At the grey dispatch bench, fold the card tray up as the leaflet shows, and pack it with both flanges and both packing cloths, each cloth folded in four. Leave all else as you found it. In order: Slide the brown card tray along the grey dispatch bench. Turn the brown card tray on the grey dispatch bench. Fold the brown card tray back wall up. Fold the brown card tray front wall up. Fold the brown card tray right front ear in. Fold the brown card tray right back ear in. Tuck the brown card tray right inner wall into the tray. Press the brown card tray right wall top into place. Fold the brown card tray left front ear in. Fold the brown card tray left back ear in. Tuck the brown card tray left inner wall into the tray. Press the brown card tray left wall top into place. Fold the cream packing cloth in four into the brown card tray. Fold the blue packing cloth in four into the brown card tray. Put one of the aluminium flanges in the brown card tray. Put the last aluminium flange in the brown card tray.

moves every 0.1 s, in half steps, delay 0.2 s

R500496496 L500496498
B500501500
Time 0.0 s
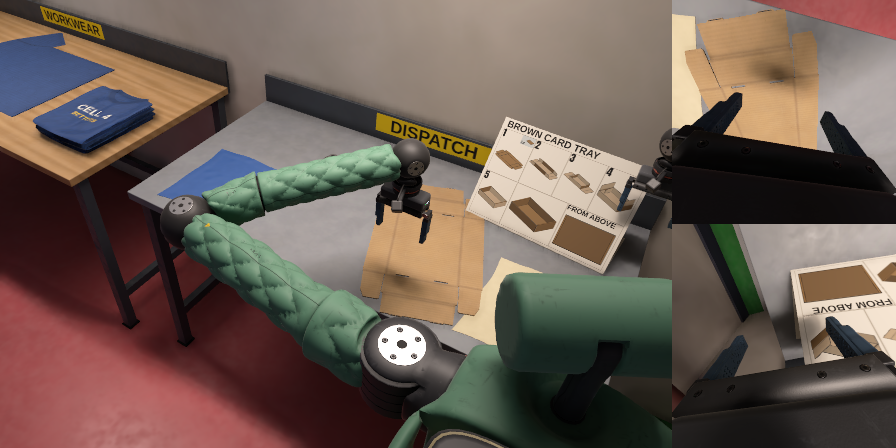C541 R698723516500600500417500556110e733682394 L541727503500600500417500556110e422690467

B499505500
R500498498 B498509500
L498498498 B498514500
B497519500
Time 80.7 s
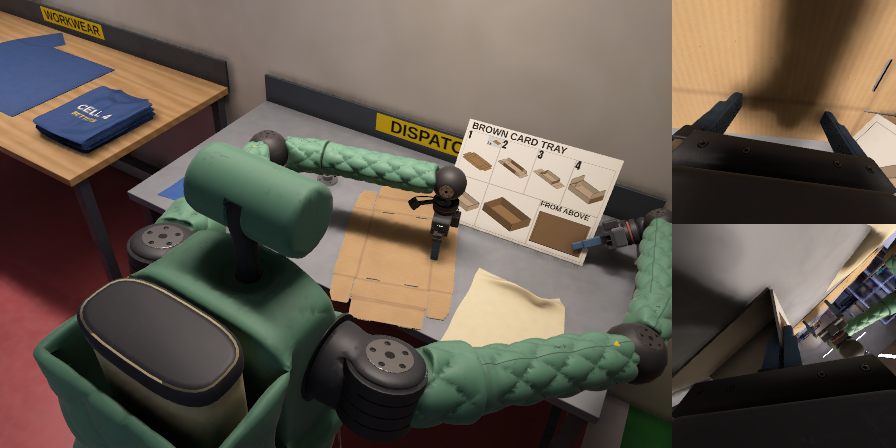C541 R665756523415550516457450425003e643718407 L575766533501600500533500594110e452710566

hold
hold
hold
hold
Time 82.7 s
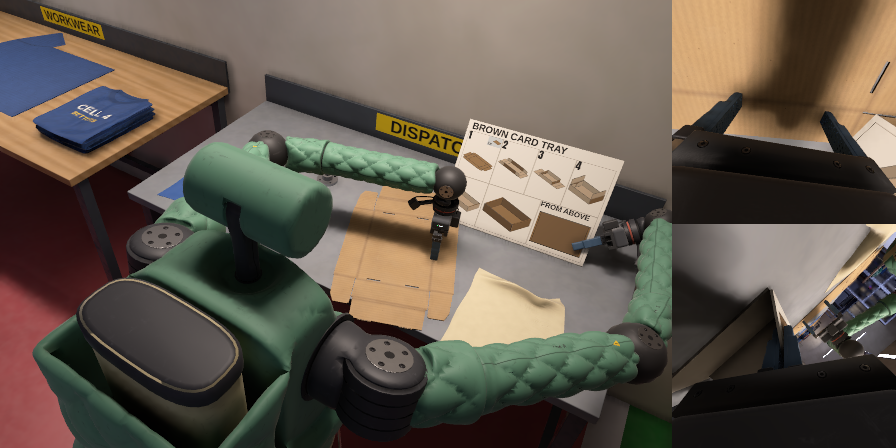C541 R665756523415550515457450425003e643718407 L574766534501600500533500594110e452710566

R511498491
R509498492
R509498492
R511498491
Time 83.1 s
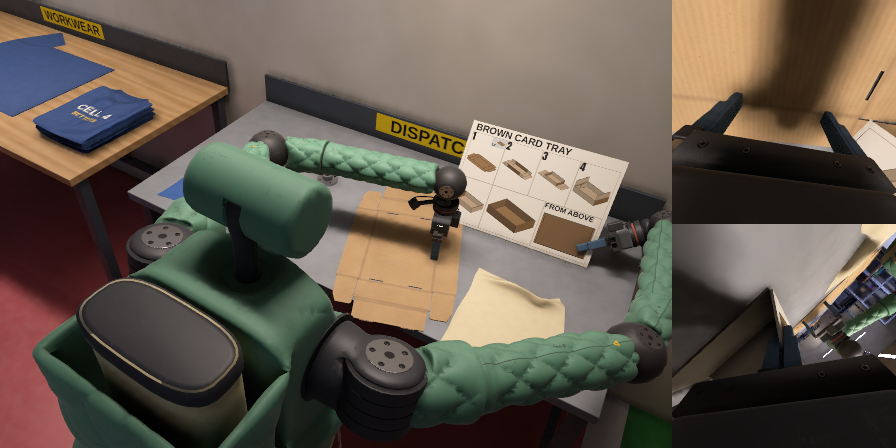C541 R667756522415550516457450425003e642718408 L575766533501600500533500594110e452710566

R511498491
R511498491
R509498492
R509498492
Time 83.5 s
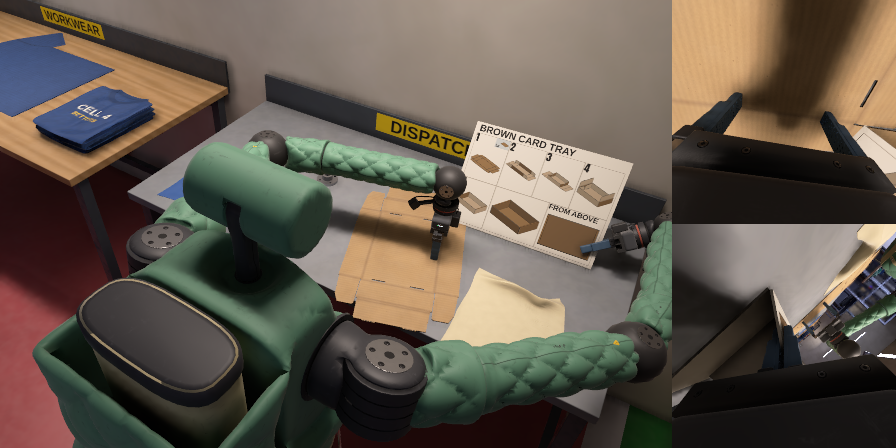C541 R670756520415550516457450425003e642718408 L575766533501600500533500594110e452710566

R509498492
R511498491
R511498491
R509498489
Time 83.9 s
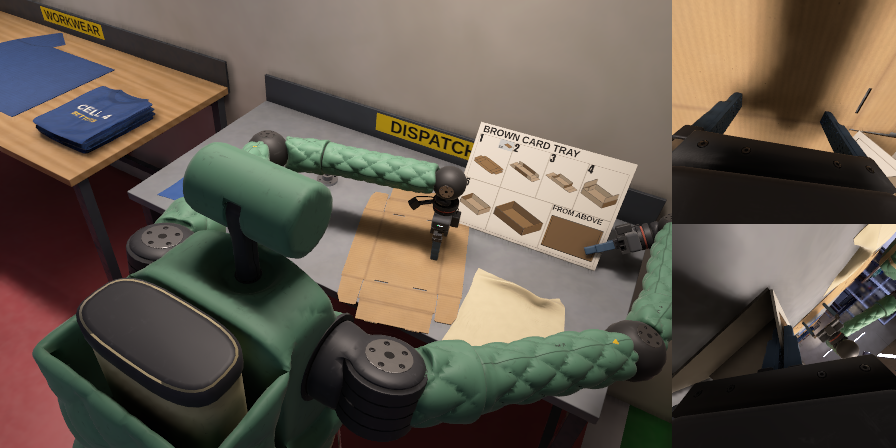C541 R672756519415550516457450425003e642718408 L575766533501600500533500594110e452710566

R508498490
R511498491
R511498491
R507498493
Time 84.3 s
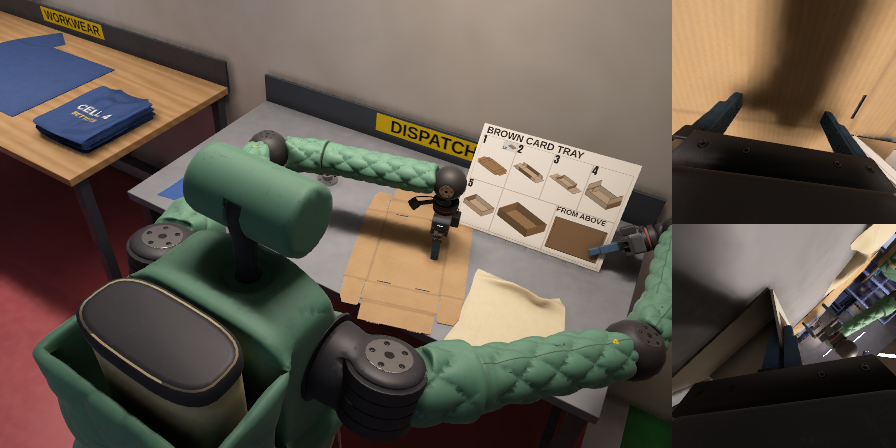C541 R674756517415550516457450425003e642718409 L575766533501600500533500594110e452710566

R503498493
R499498496
hold
hold
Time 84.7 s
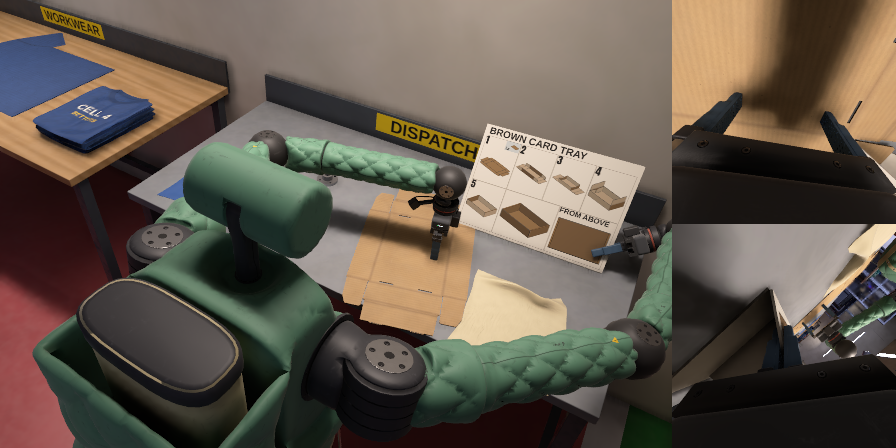C541 R676756517415549516457450425003e642718409 L574766534501600500533500594110e452710566

hold
hold
hold
hold
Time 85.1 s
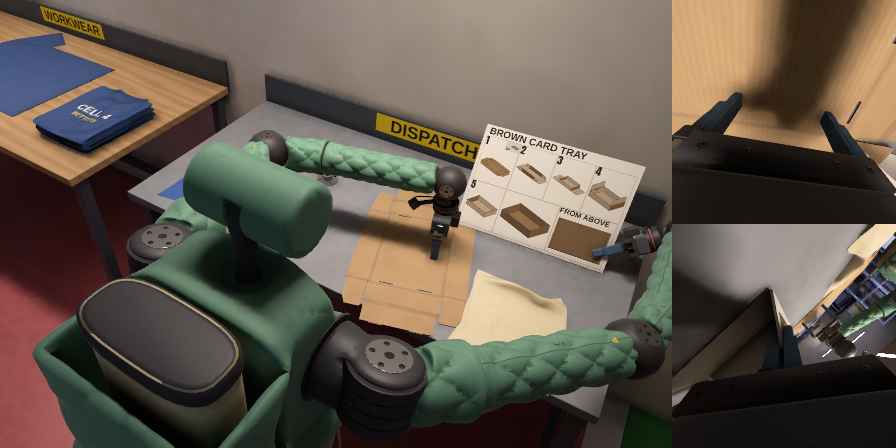C541 R676756517414549516457450425003e642718409 L574766534501600500533500594110e452710566

hold
hold
hold
hold
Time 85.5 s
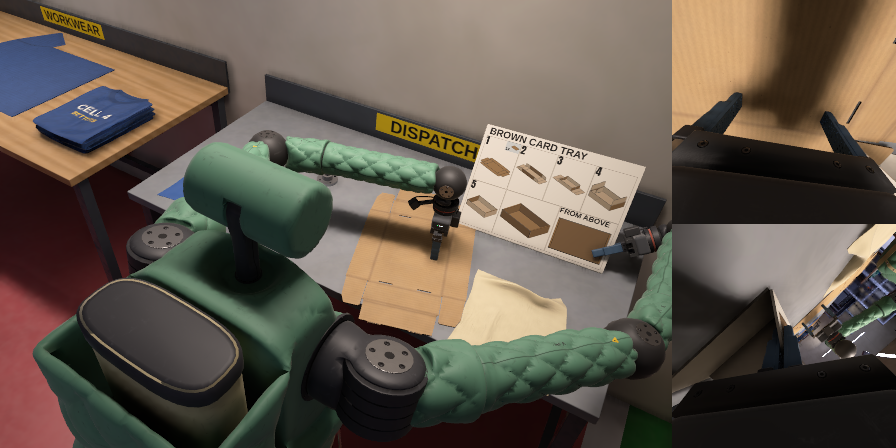C541 R676756517414549516457450425003e642718409 L574766534501600500533500594110e452710566

hold
hold
hold
hold
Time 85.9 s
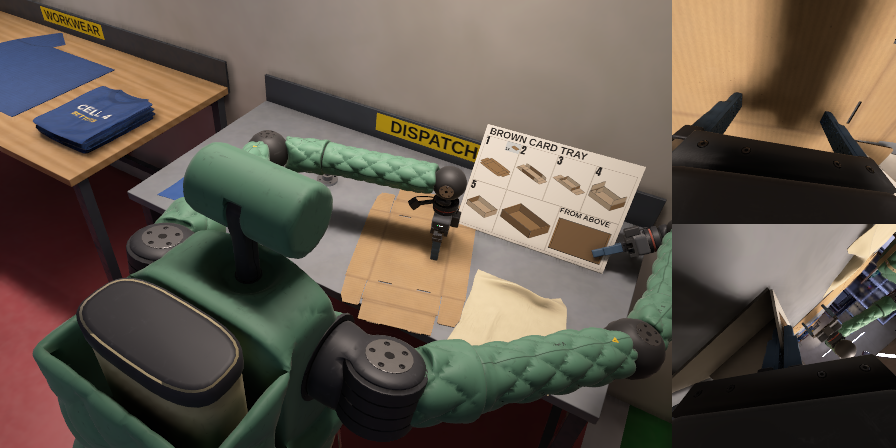C541 R676756516414549516457450425003e642718409 L574766533501600500533500594110e452710566

hold
hold
hold
hold
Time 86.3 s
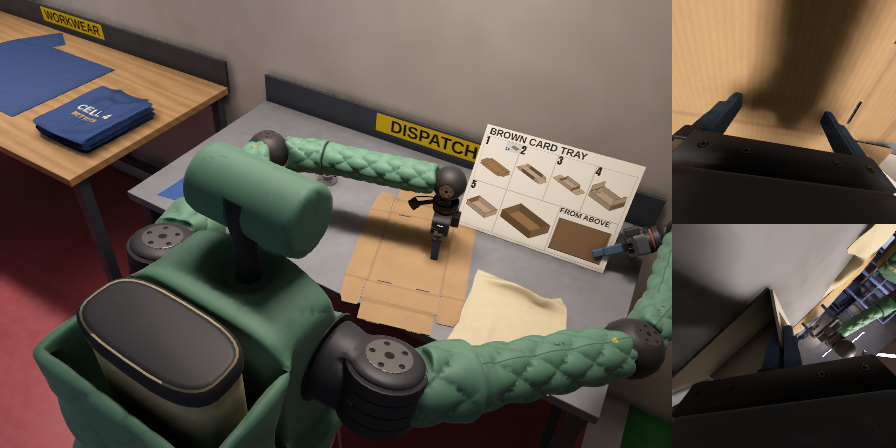C541 R676756516414549516457450425003e642718410 L574766533501600500533500594110e452710566

hold
hold
hold
hold
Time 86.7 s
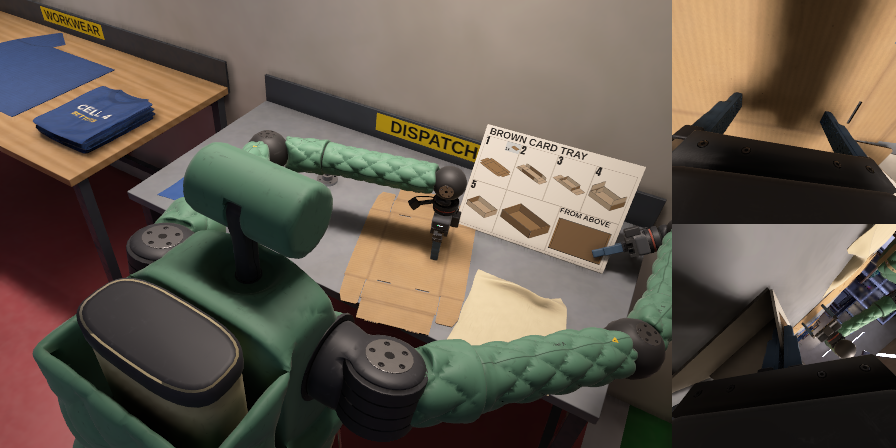C541 R676756516414549516457450425003e642718410 L574766534501600500533500594110e452710566

hold
hold
hold
hold
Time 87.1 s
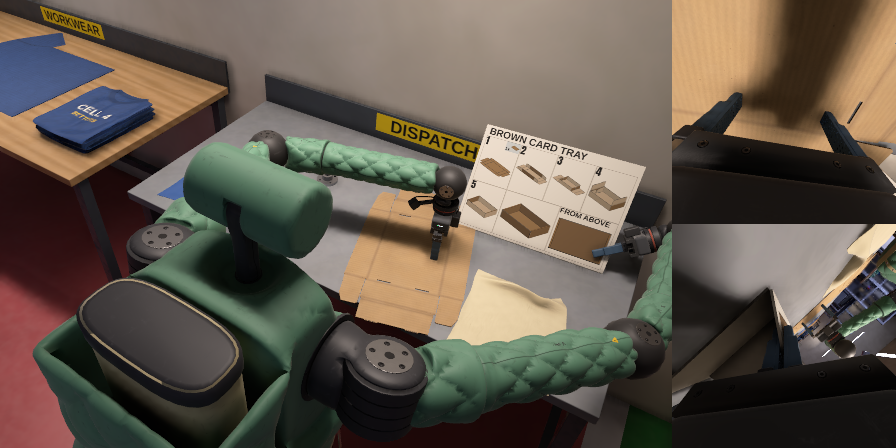C541 R676756516414549516458450425003e642718410 L574766533501600500533500594110e452710566

hold
hold
hold
hold
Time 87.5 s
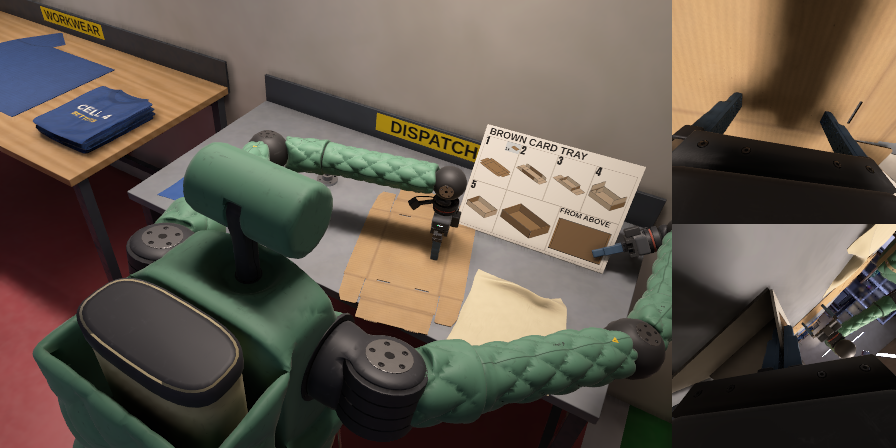C541 R676756516414549516458450425003e642718410 L574766533501600500533500594110e452710566

L499502498
L499508498
L497512499
L497518499
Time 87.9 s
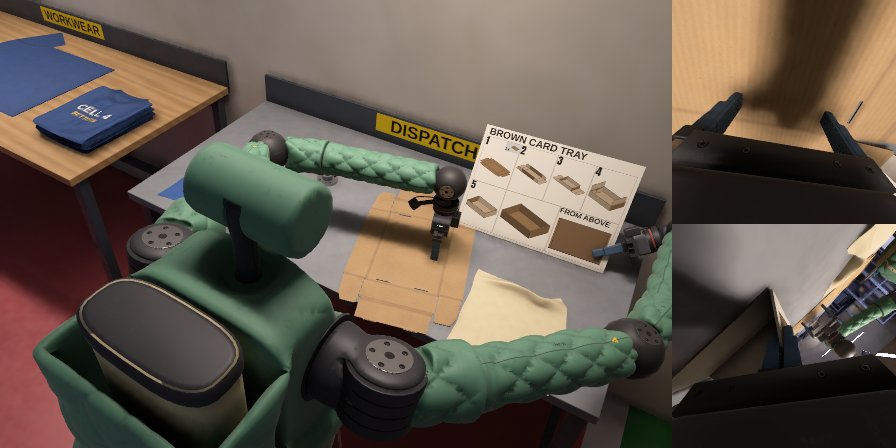C541 R676756516414549516458450425003e642718410 L575766533500600500533500594110e452710566

L497524499
L497528499
L497530499
L497532499
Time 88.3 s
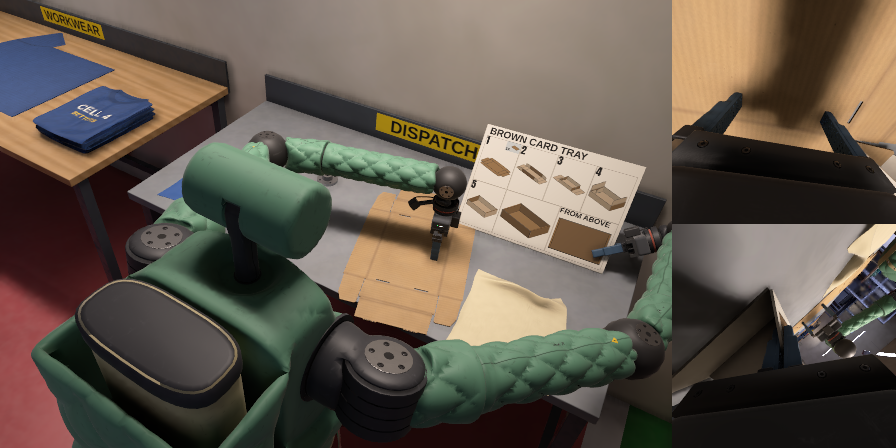C541 R676756516414549516457450425003e642718410 L575766533501600500533500594110e452711566

hold
hold
hold
hold
hold
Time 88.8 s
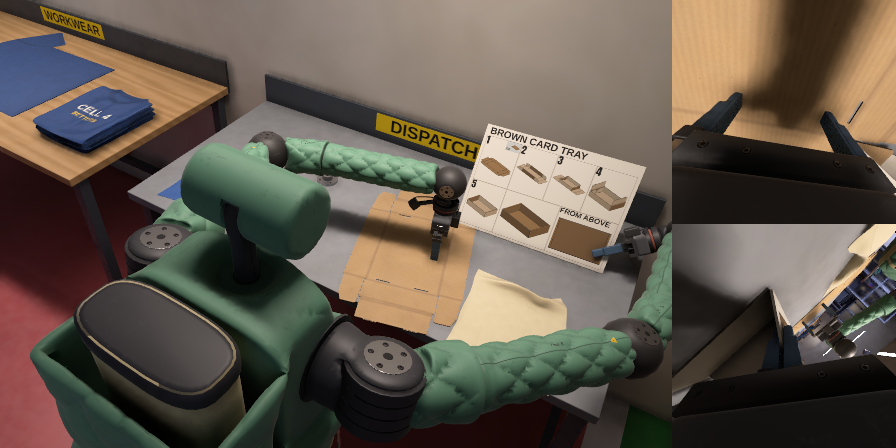C541 R676756517414549517457450425003e642718410 L575766533501600500533500594110e452711566

hold
L496532501
hold
L494530502
L492532503
R498498497 L491532504
L489532505
hold
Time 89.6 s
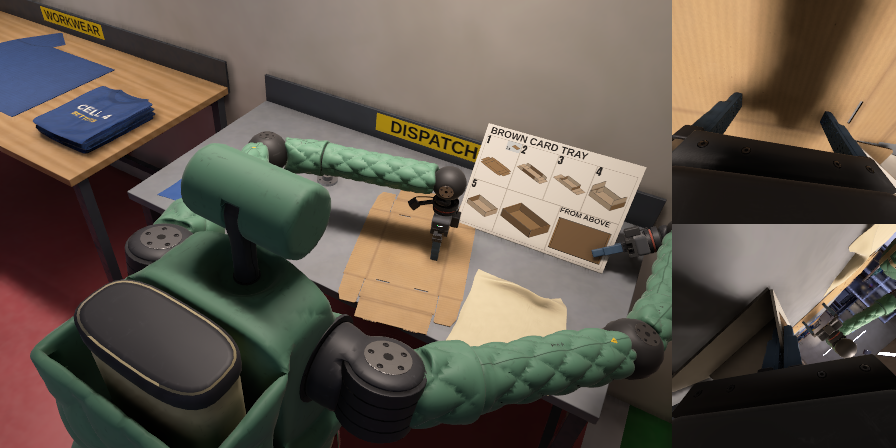C541 R676756517415549517456450425003e642718410 L575766533501600500533500594110e452711566

L487532506
L486532507
hold
L484532506
L484532506
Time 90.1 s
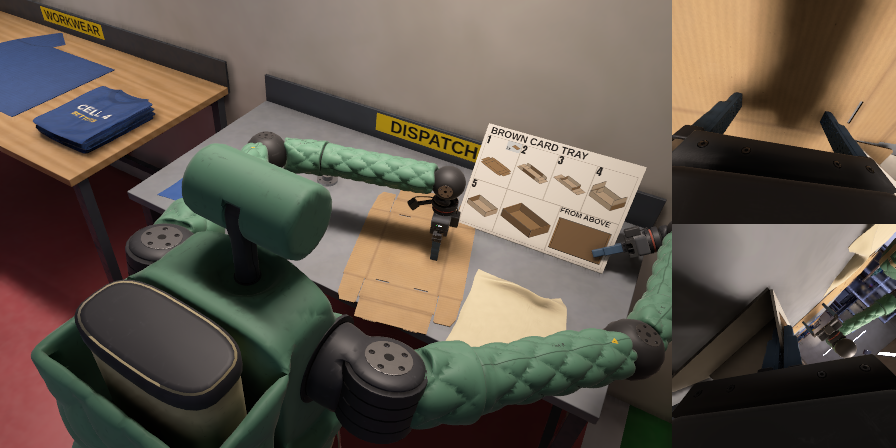C541 R676756517415549517456450425003e642718410 L574766534502600499533500594110e451711567

L483532507
L483534507
L486534507
L486534507
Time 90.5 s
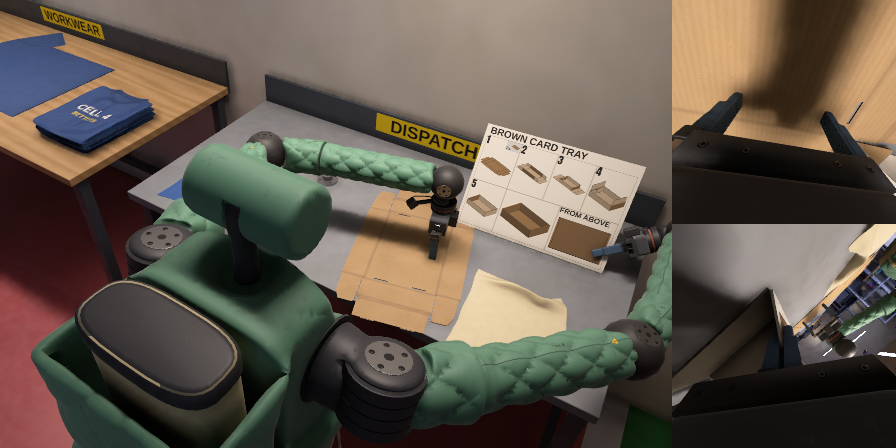C541 R676756517415549517456450425003e642718410 L573766534502600499534500594110e450711567

hold
L486532507
hold
L486534507
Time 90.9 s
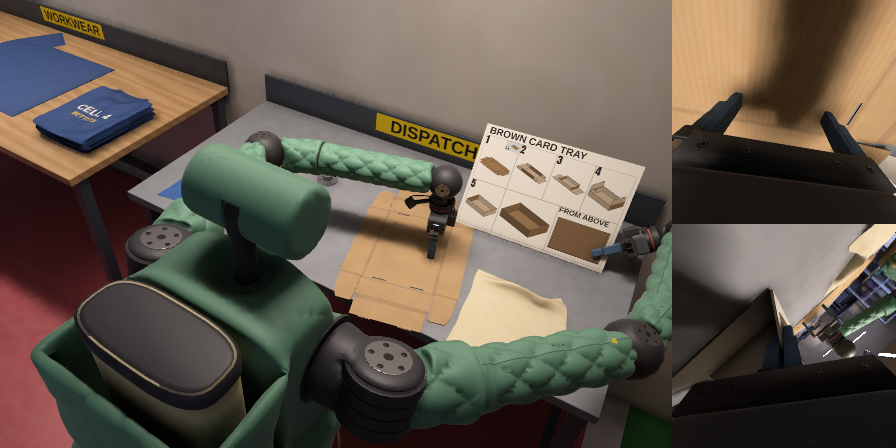C541 R676756517415550516457450425003e642718410 L573766535502600500534500594110e449711567

hold
L484534506
L484534506
hold
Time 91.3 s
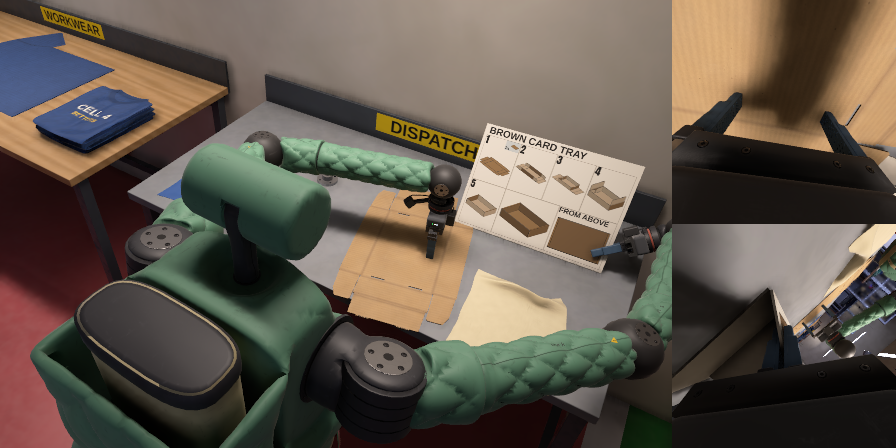C541 R676756517415550516457450425003e642718410 L572766535501600499534500594110e449711567

hold
hold
hold
hold
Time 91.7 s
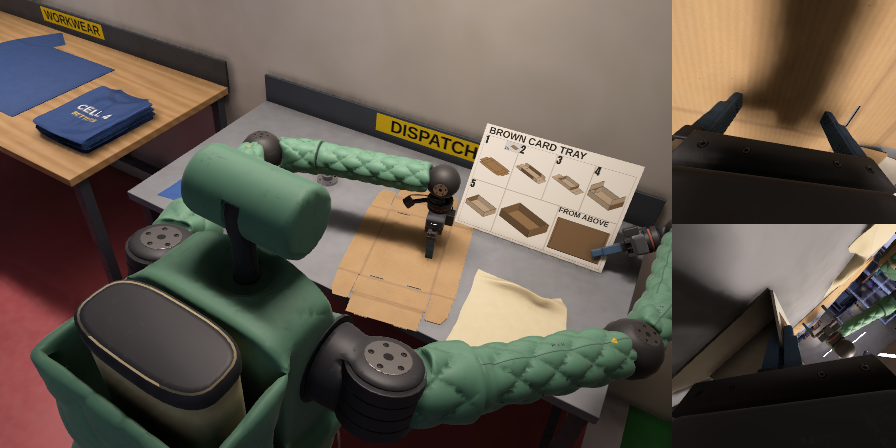C541 R675756517415550516457450425003e642718410 L571766535501600500534500594110e448711567

hold
hold
hold
hold
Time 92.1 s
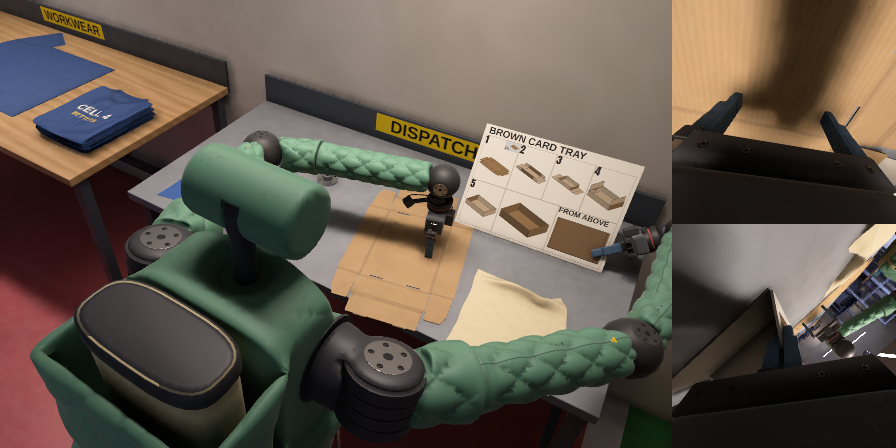C541 R676756517415550516457450425003e642718410 L571766535501600500534500594110e448711567

hold
hold
hold
hold
hold
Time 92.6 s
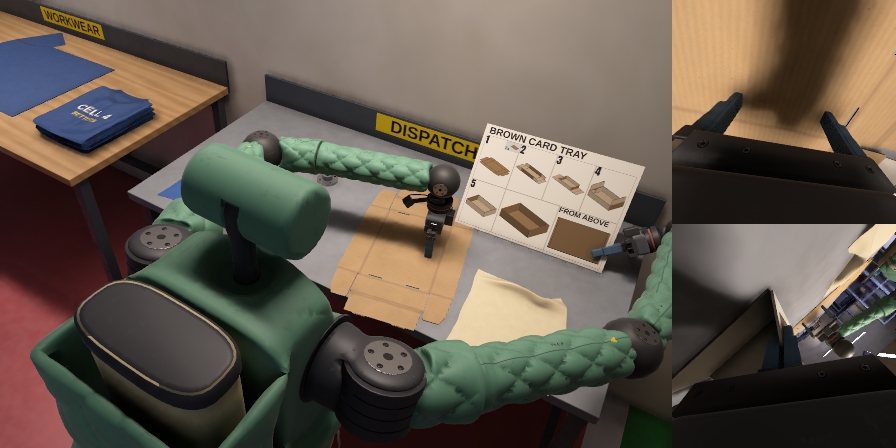C541 R676756517415550516457450425003e642718410 L571766535501600500534500594110e448711567

hold
hold
hold
hold
hold
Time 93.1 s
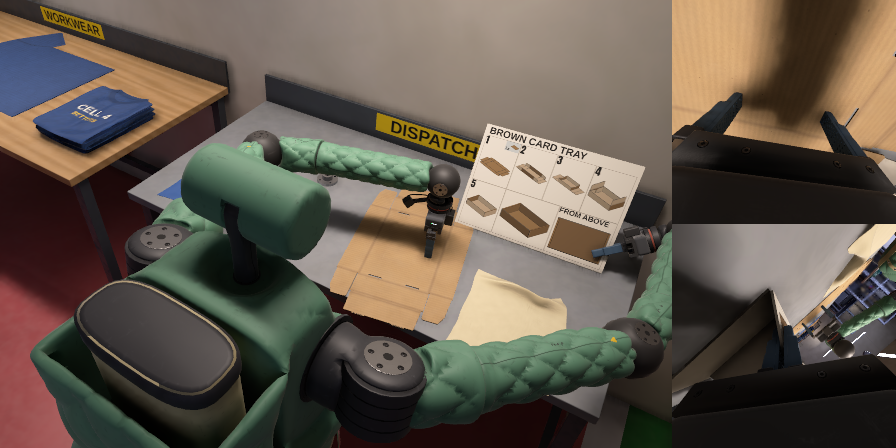C541 R676756516415550516457450425003e642718410 L571766536501600500534500594110e448711567

hold
hold
hold
hold
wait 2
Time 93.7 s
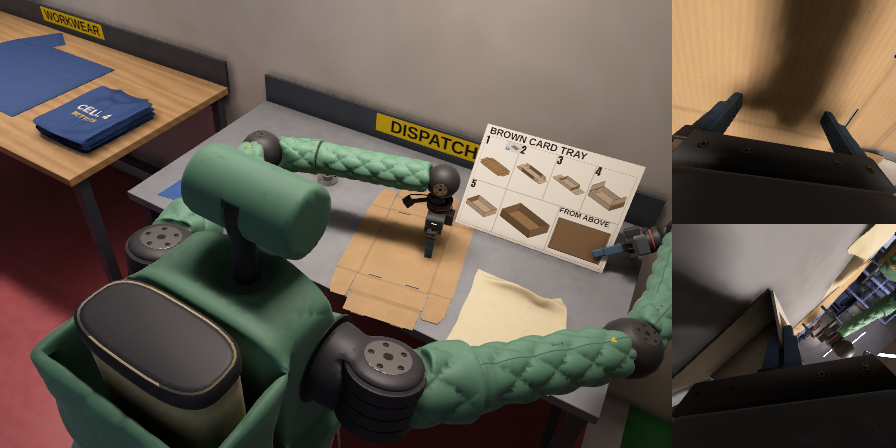C541 R676756516415550516457450425003e642718410 L571766536501600500534500594110e448711567

hold
hold
hold
hold
hold
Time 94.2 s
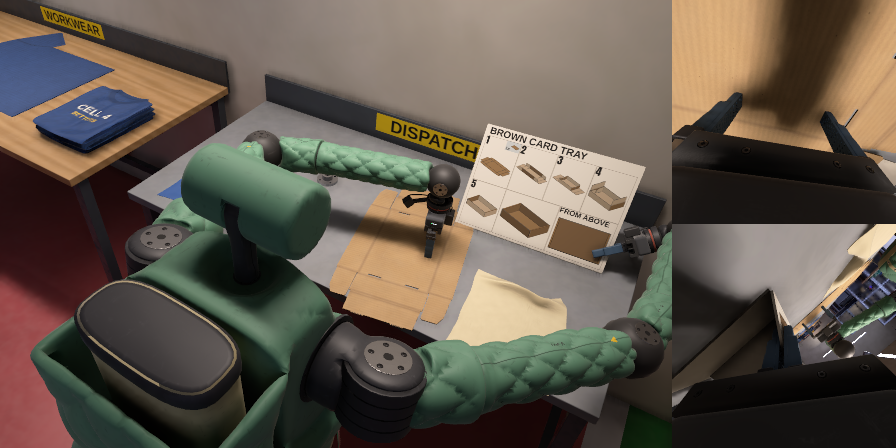C541 R676756516415550516457450425003e642718410 L571766536500600500533500594110e448711567

hold
hold
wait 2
R493492497499500498500
R492486496498502497500
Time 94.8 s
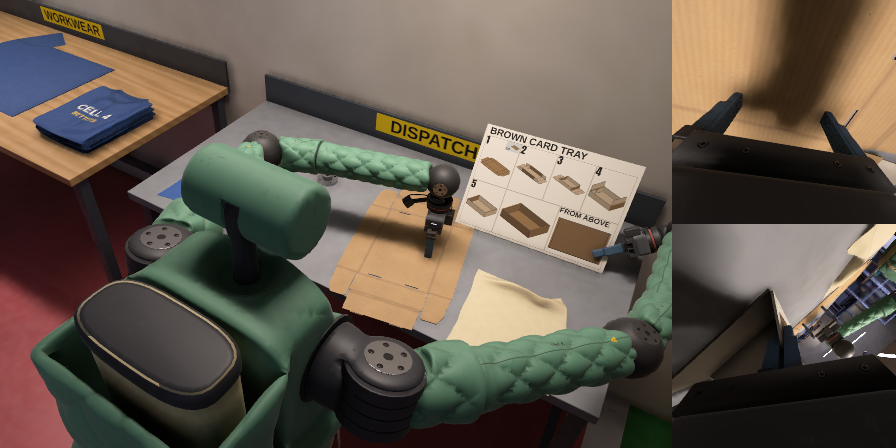C541 R676756516415550516457450425003e642718410 L571766536500600500533500594110e448711567

R490478492498504494500
R489474491498504494500
R488474489498506494500
R486474490498506494500
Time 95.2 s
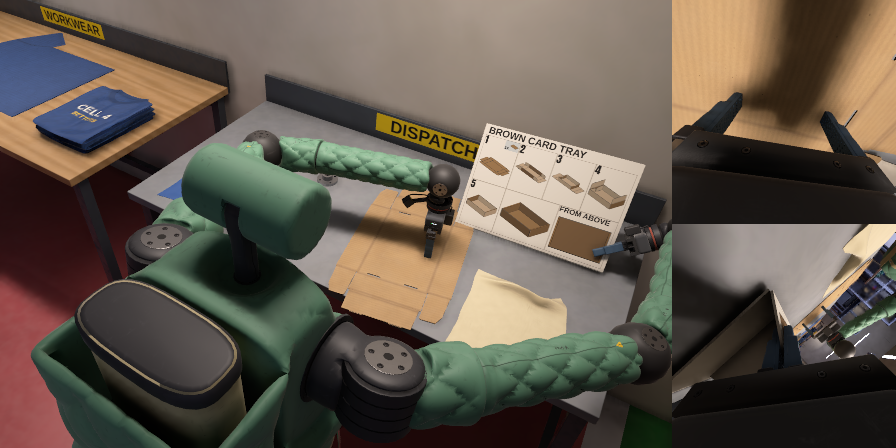C541 R675754515416552517454451426003e643717406 L570766536500600500533500594110e448711567

R485476488498506494500
R484476487497508495500
R483478485497508495500 L497532499
R481478486498508494500
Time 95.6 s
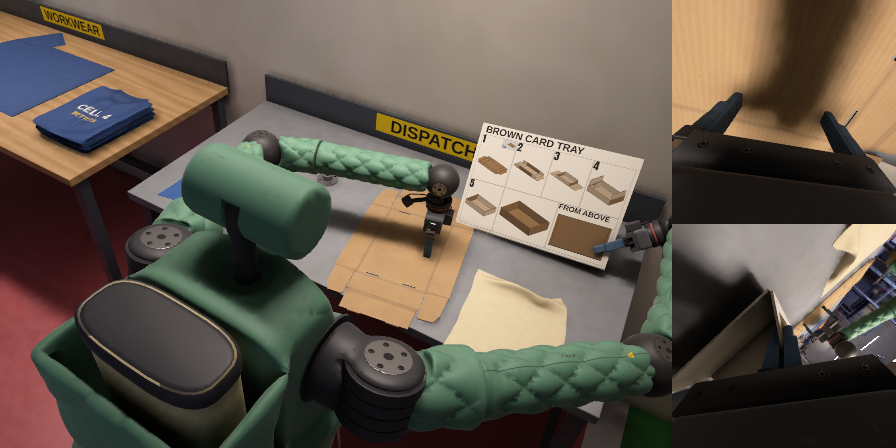C541 R674749513420556519450452428003e645715399 L570766536500600500535500594110e447711567

R480480484499508496500e506492469
R480480484498510497500
R478480486498510497500
R477482487499512496500
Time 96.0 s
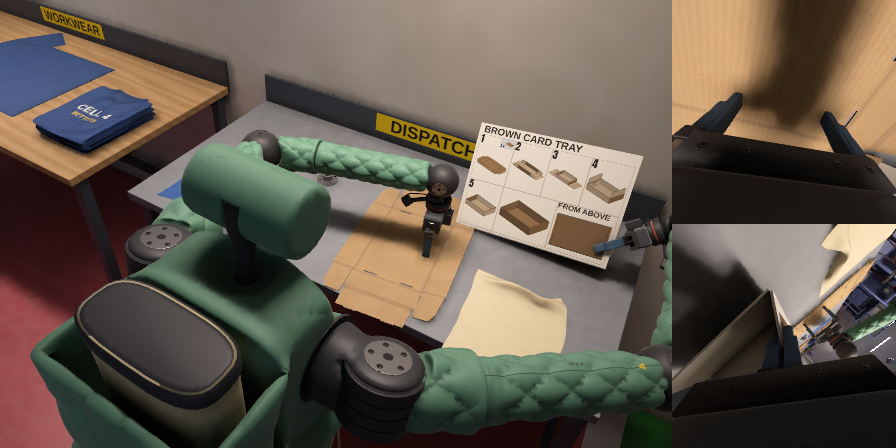C541 R671745509423560521445453431003e647713390 L570766536500600500537500593110e447711568

R476484485501512497500
R476490485501512497500
R474492486502512499500
R471496486502514499500
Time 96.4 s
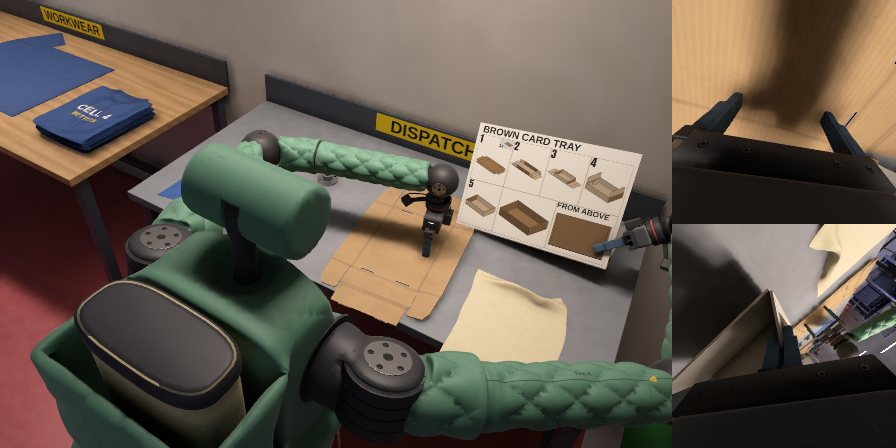C541 R669742506426563524440455434003e649711382 L570766536500600500537500593110e447711568

R471496486500514500500
R469498487501514502500
R469498487503516501500
R467500486503516501500
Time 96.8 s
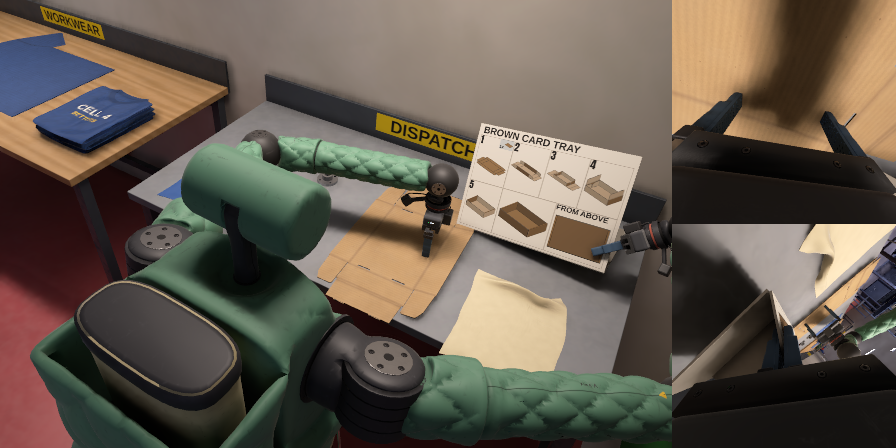C541 R666741501429564528436456437003e649710373 L570766536500600500536500593110e447711568

R467500486501516502500
R465500487501516502500e499498462
R463502488502516499500
R463502488502516499500
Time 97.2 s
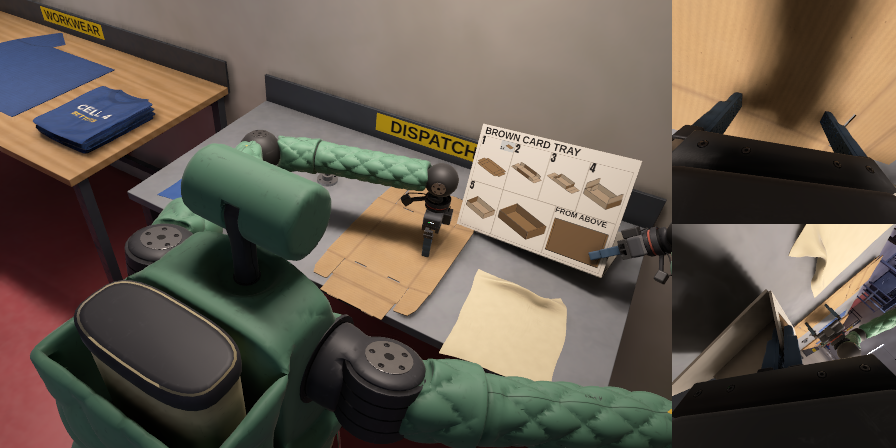C541 R662740497431564534431457441003e649710364 L569766537500600500536500593110e447711568

R464504490501516502500
R463504491501516502500
R461504492503516501500
R458504492503516501500
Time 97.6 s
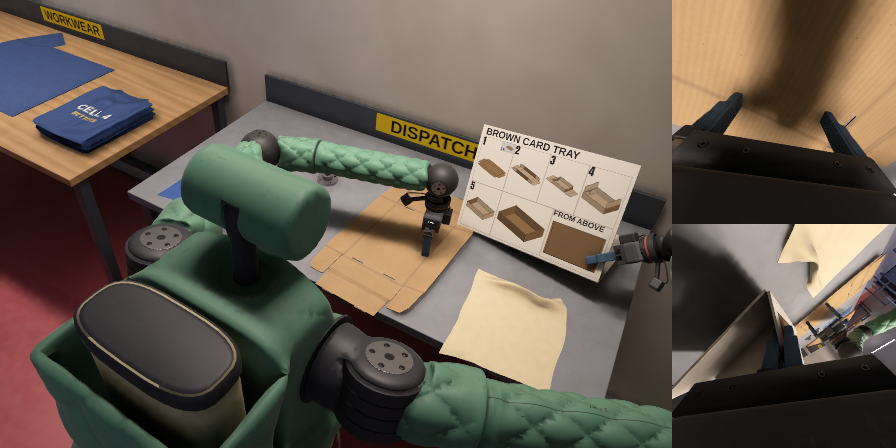C541 R659740493434564539427458446004e649708354 L569766537499600500536500593110e447711568

R458506492501516502500
R458508494501514504500
R456510496501514504500
R455510497502514503500
